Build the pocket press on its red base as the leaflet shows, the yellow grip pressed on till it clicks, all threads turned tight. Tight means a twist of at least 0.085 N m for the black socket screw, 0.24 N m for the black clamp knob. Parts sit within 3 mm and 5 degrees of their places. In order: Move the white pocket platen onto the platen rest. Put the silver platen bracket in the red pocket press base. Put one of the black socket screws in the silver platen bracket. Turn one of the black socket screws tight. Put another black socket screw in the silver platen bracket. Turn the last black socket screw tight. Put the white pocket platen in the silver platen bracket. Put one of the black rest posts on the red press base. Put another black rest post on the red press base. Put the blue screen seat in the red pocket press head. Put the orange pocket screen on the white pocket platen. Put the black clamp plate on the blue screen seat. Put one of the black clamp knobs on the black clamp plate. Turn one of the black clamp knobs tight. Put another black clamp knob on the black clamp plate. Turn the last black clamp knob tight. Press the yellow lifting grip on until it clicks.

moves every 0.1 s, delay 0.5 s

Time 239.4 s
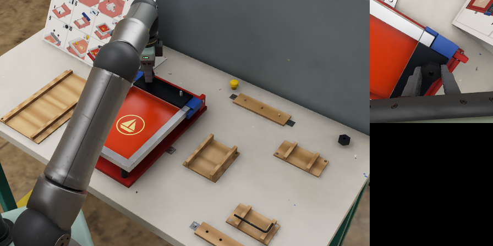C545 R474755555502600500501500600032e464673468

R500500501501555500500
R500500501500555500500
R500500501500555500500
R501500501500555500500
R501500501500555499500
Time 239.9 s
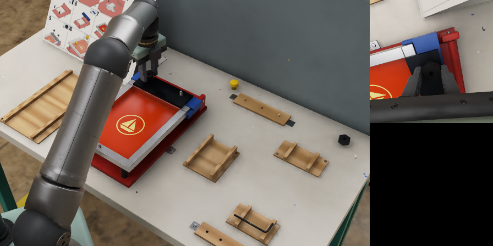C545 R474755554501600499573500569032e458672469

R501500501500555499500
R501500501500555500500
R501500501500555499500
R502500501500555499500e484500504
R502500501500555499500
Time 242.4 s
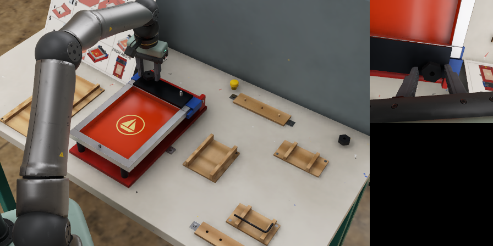C545 R474756555501600501408500539044e432673477

R500500500500445501500
R500499500500445501500
R500500500500446500500
R499500500500445500500
R500500500500445500500
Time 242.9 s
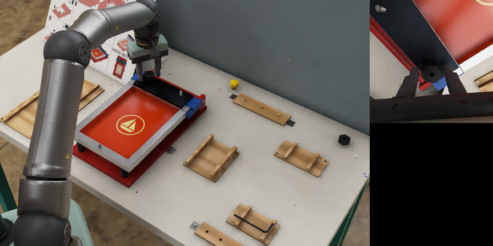C545 R474756555500600501408500462044e438671475

R501500499500445500500
R500500500500445500500
R500500500500445500500
R500500500500445500500
R500500499500445500500
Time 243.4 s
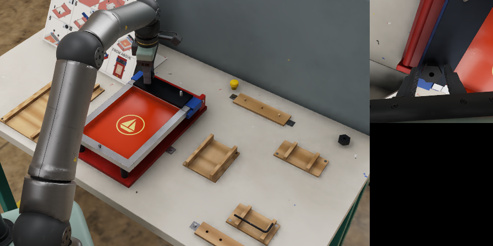C545 R473756555499600500487500401044e445671473

R500500500500446500500
R500500500500446500500e507502499
R500500500500445500500
R500500500500445500500
R501500500500445500500
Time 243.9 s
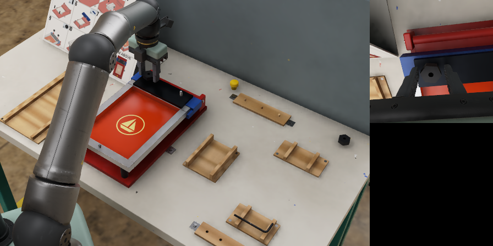C545 R474756555499600499580500440044e452671471

R500501500500445500500
R499501500500445500500
R500500500500450500500
R501500500500459500500
R500500500500473500500
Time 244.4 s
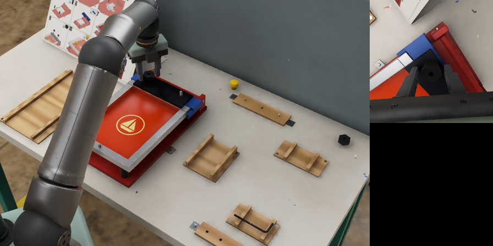C545 R474755555500600499587500549044e457672470

R500500500500488500500
hold
hold
R500500500500501500460
R500500500500500500460
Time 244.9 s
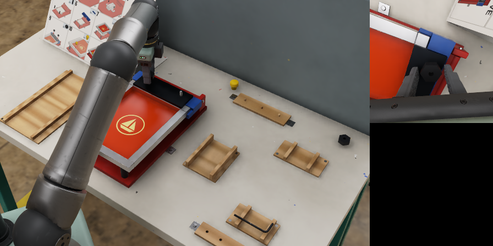C545 R474756555501600500510500599044e463673468

R500500500500500500461
hold
R500500500500502500500
R500500500500514500500
R500500500500528500500
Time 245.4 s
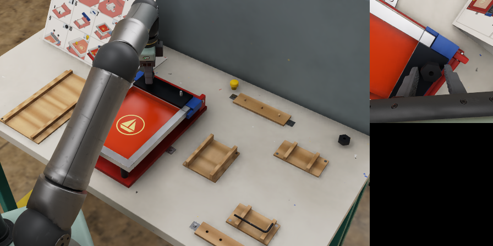C545 R474756555501600500500500600044e464673468

R500500500500542500500
R500500500500551500500
R500500501500554500500
R500500501500555500500
R500500501500555500500
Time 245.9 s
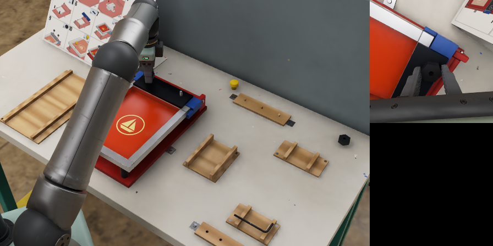C545 R474756555501600500509500600035e463673468

R500500501500555500500
R500500501500555500500
R500500501500555500500
R501500501500555500500
R501500501500555500500
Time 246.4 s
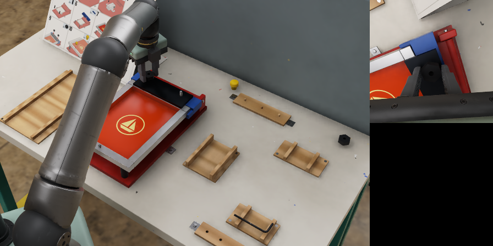C545 R474756554500600499585500552035e457672470

R501500501500555500500
R501500501500555500500
R502500501500555500500
R502500501500555500500
R502500501500555500500
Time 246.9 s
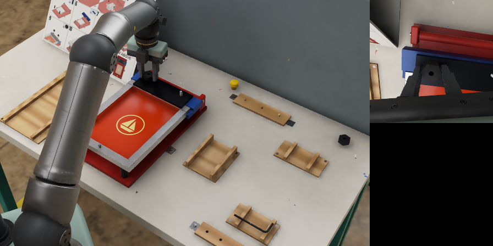C545 R473756554499600499592500462035e451671471

R502500500500555500500
R502500500500555500500
R502500500499555500500
R502500500499555500500
R502500499499556500500
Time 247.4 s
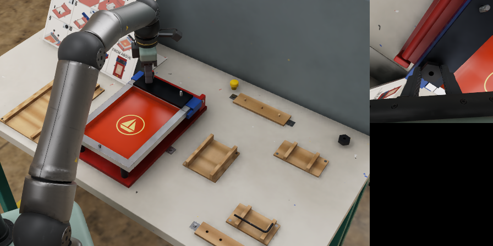C545 R473756555498600500502500400035e444671473

R502500499499556500500
R501500499499554500500
R501500499499545500500
R501500499500535500510
R501500499500520500500
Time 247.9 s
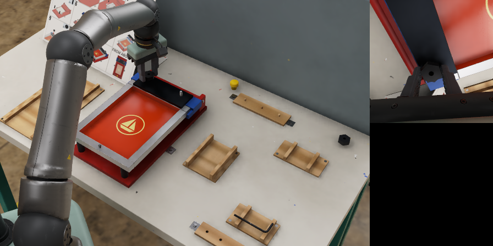C545 R473756555499600502414500448035e438671475

hold
hold
R499500500499498500500
R500500500500486500500
R500500500500471500500
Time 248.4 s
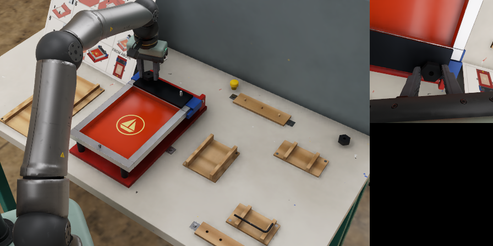C545 R474756555501600502406500535045e432673477

R500500499500458500500
R499500500500450500500
R500500500500446500500
R500500501500445500500
R500500500500445500500
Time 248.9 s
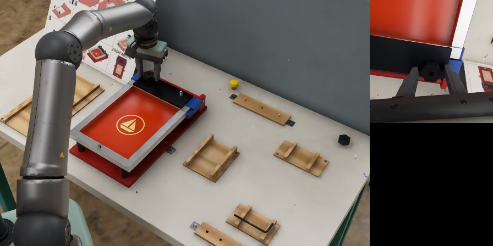C545 R473756555501600501407500537045e432673477

R500500500500445500500
R500500500499445500500e510500499
R500500500499445500500
R500500500500445501500
R501500499500445501500
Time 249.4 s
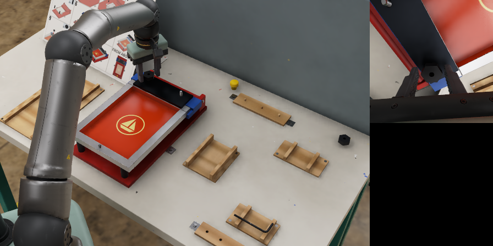C545 R474756555500600501418500443045e438671475

R500500499500445500500
R499500500500445500500
R500500500500446500500
R500500500500446500500
R500500500500445500500
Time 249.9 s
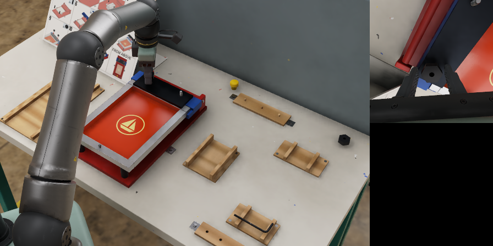C545 R473756555499600500498500400045e445671473

R501500500500445500500
R500500500500445500500
R500500500500445500500
R500500500500445500500
R500500500500445500500
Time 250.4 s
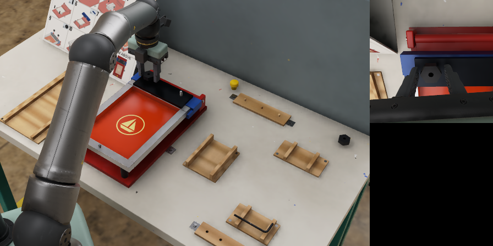C545 R474756555499600499586500448045e452671471

R500500500500445500500
R500501500500447500500
R500500500500455500500
R500500500500465500500
R500500500500480500500
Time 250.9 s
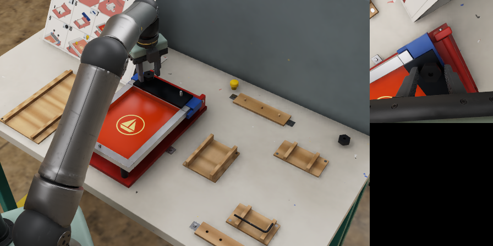C545 R474756555501600499582500558045e458672469

hold
hold
hold
R501500500500500500460
R500500500500500500460
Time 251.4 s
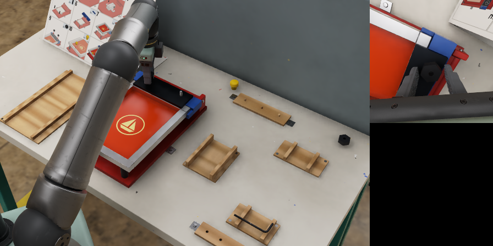C545 R474756555501600500505500600045e464673468

R500500500500500500461
hold
R500500500500508500500
R500500500500521500500
R500500500500535500500
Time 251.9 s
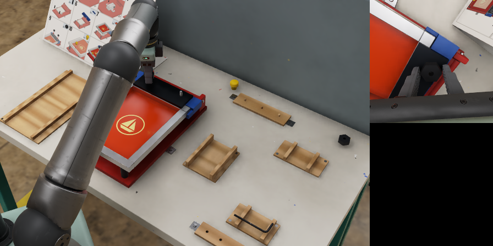C545 R474756555501600500500500600033e464673468

R500500500500547500500
R500500500500553500500
R500500500500555500500
R500500501500555500500
R500500501500555500500
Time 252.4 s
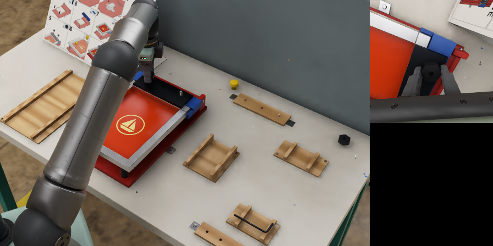C545 R474756554501600500521500598032e463673468

R500500501500555500500
R500500501500555500500
R501500501500555500500
R501500501500555500500
R501500501500555500500
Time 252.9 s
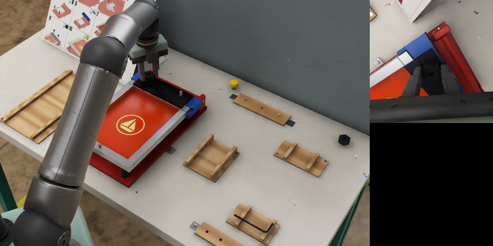C545 R473756554500600499594500533032e457672470

R501500501500555500500
R501500501500555500500
R501500501500555500500
R502500501500555500500
R502500501500555500500
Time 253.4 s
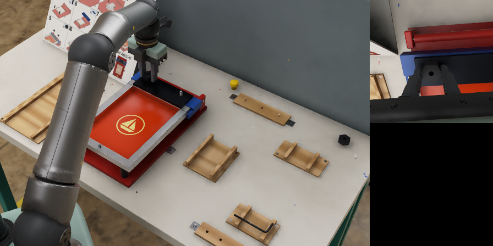C545 R473756554499600499576500435032e451671471

R502500500500555500500
R502500500500555500500
R502500500500555500500
R502500500500555500500
R501500500500555500500e484505505
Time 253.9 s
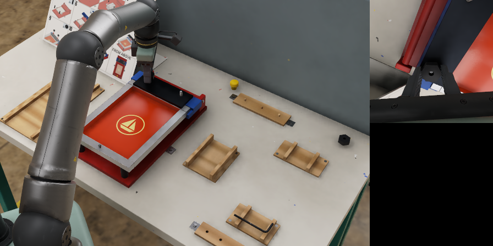C545 R473756555499600500492500400032e444671473

R501500499500555500500
R501500499500550500500
R501500499500541500500
R501500499500528500512
R501500499500513500500
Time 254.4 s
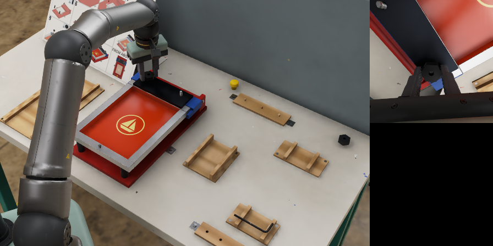C545 R473756555500600501409500458032e437671475

hold
hold
R499501501500492500500
R499500500500478500500
R500500500500464500500
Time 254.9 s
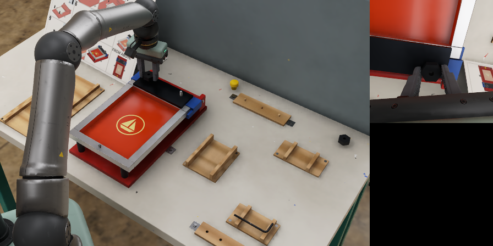C545 R474756555501600501408500540044e431674477

R501500500500453500500
R500500500500447500500
R499500500500446500500
R500500500500445500500
R500500500500445500500
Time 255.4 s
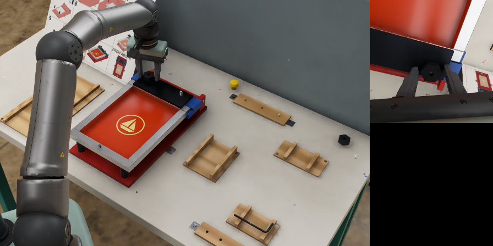C545 R474756555500600501402500520044e432673477

R500499500500445500500
R500500500500445500500
R500500500500445500500
R500500499500445500500
R500500499499446500500
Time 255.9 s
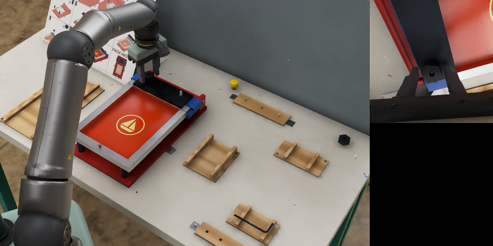C545 R474756555499600501432500427044e439671475

R500501500499446500500
R500501500500445501500
R500500500500445501500
R500499500500445500500
R500500500500445500500
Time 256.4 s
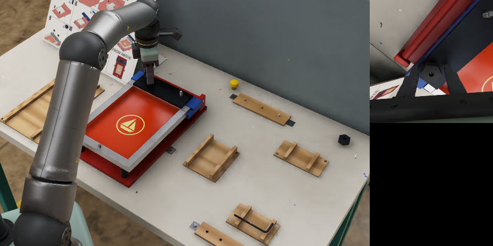C545 R474756554499600500529500404044e446671473

R500500499500445500500
R501500500500445500500
R500500500500445500500
R500500500500446500500
R500500500500445500500
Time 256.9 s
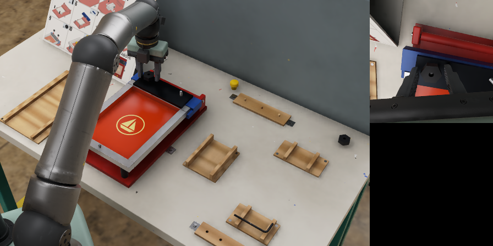C545 R473756555500600499598500478044e453672471

R500501500500445500500
R500501500500450500500
R500500500500459500500
R500500500500473500500
R500500500500488500500
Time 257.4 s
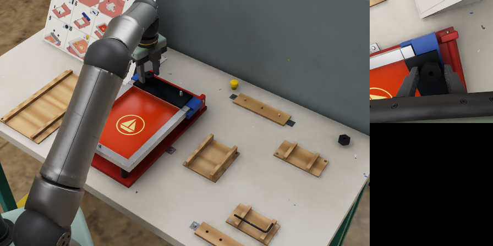C545 R474756554501600499575500566044e459672469

hold
hold
hold
R500500500500500500460
R500500500500500500460
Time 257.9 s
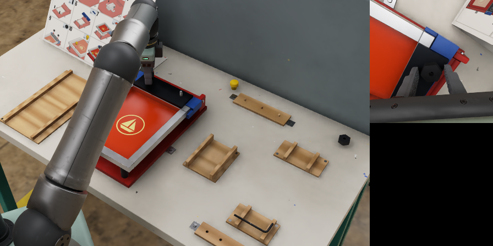C545 R474756555501600500500500600044e464674468

R500500500500500500460
R500500500500500500490
R500500500500509500490
R500500500500524500490
R500500500500538500500
R500500500500550500500
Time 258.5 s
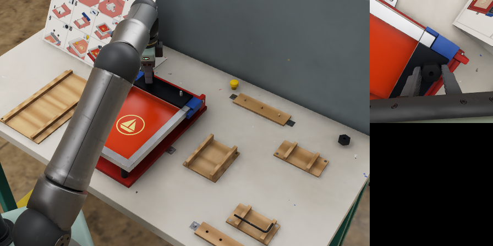C545 R474756555501600500499500600035e464674468

R500500500500557500500
R500500501500558500500
R500500501500558500500
R500500501500559500500
R500500501500559500500
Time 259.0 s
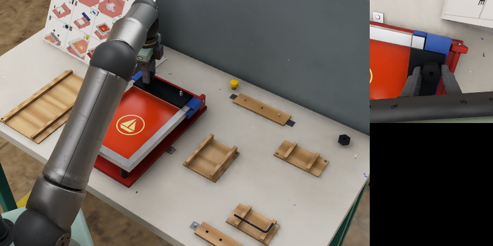C545 R474756554501600499532500595035e462673468

R501500501500559500500
R501500501500559500500
R501500501500559500500
R501500501500558500500
R501500501500558500500
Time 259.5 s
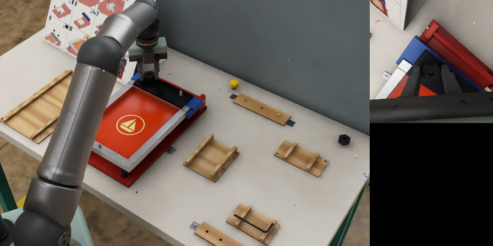C545 R473756554500600499600500502035e455672470

R501500501500559500500
R502500501500559500500e484500505
R502500501500559500500
R502500500500559499500
R502500500499558499500
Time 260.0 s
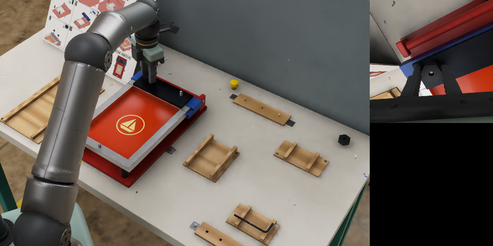C545 R473756554499600499546500411035e449671472

R502500500499558500500
R502500500499559500500
R501500500500558500500
R501500499500554500500
R501500499500547500500
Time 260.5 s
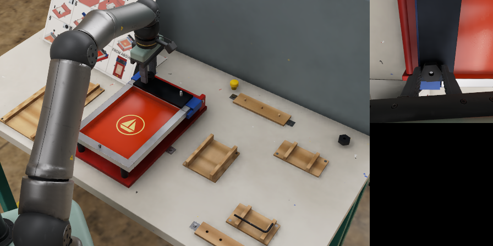C545 R473756555499600501449500414035e441671474

R501500500500535500490
R501500500500523500490
R501500500499513500490
R501500500499507500490
hold
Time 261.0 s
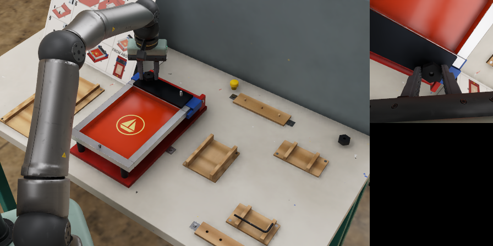C545 R473756555500600502401500512033e434672476

hold
hold
hold
R501500500500503499512
hold
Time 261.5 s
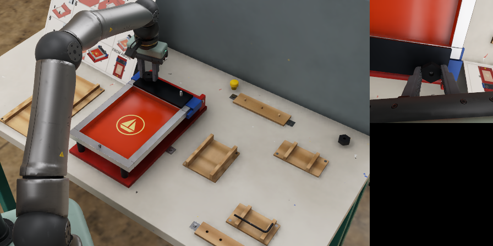C545 R473756555500600501408500538032e432674477

hold
R499501500500501500500
hold
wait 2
R501491500
R505481498500499500500
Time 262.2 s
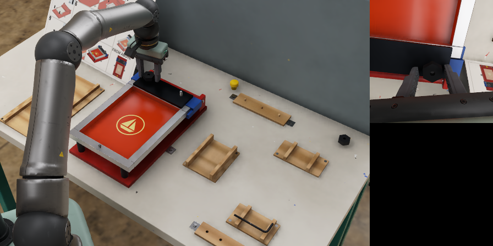C545 R474756555501600501409500540044e431674478

R519473492498495501500
R535470486496490502500
R549477481495485502500
R555486477494481502500
R558493476492479501500
R559496476491477501503
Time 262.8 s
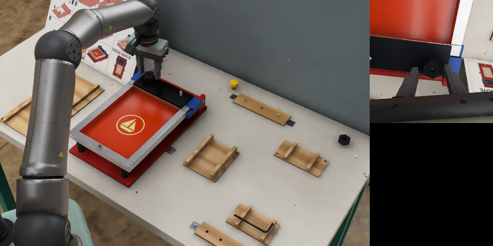C545 R475752554501600501408500540044e432672477

R559498476490475500500
R560500475490474499500
R559500476490473498500
R560500477490472497500
R560500478490471495500
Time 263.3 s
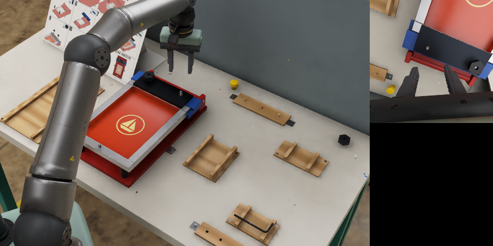C545 R498742545499600492401500515044e449676476

R560499478491471494504
R559499479492471494500
R560499479492471493500
R560499480493471491500
R560499481494472490504
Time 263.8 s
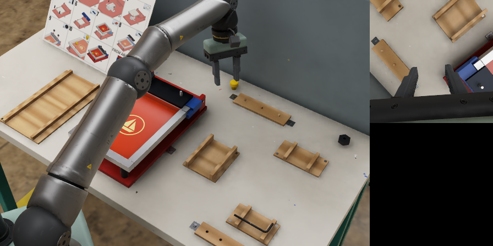C545 R534741530511596474408500462047e471692476

R559502482495473490500
R559507483496473491500
R557513485498474491500
R555520486499476491500
R549532489500478491500
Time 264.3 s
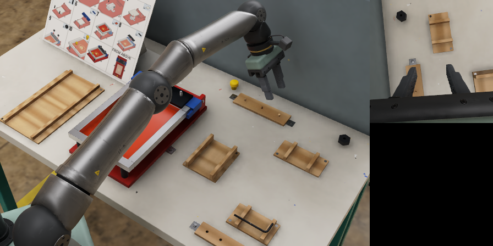C545 R567741519538588472442500419051e480696471

R542541492500480492500
R529544496501483494500
R518543499501487495500
R509532501501492497500
R504520502501496498500
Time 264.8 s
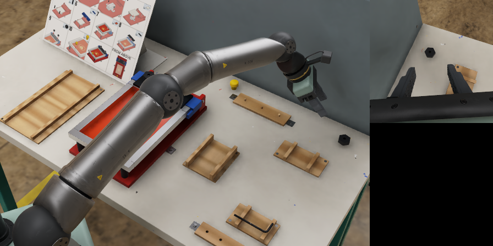C545 R599746509562578491487499401055e488694464

R500509501
R499503501
hold
hold
R502503501
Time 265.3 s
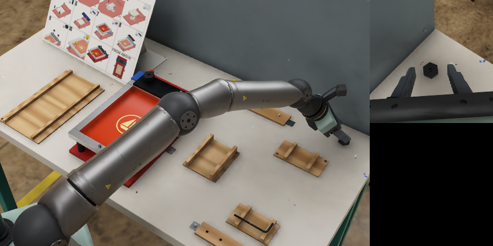C545 R613766507569571509514499401055e496702459

R504508502
R506514502500499501500
R507515502
R506512501
R503508501
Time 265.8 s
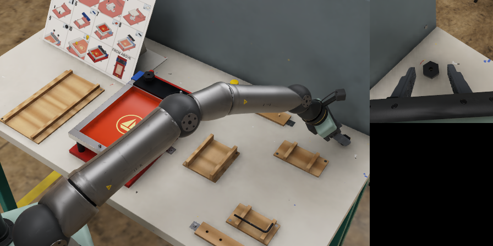C545 R614770507570570511516500401055e496703459

R501504501
R501501500
hold
hold
R500500500500500499460
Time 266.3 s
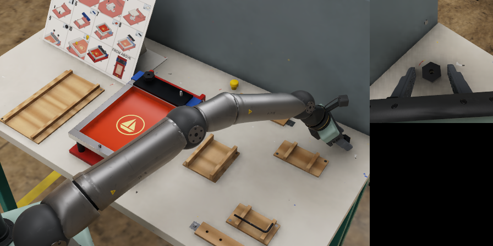C545 R617776508569571512517500401055e500711458

R500500500500500499460
R499500500500500500460
R500500500500500501490
R500500500500500500490
R500500500500500500490
hold
